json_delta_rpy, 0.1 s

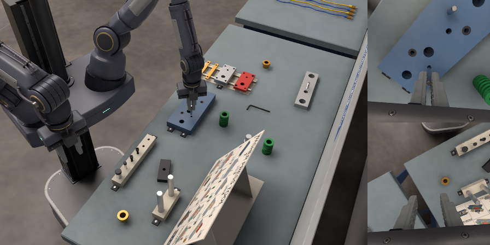R 458 -197 349, 0 0 -100, 2 100 0, 35. L 348 347 84, 0 -1 -100, 52 85 0, 7. Base. Camera 1139 -385 1165, -51 44 -74, 66 75 0

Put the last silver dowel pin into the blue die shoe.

{"left": {"position": {"x": 0.1, "y": -0.3, "z": -3.3}, "grip": 0.00}}
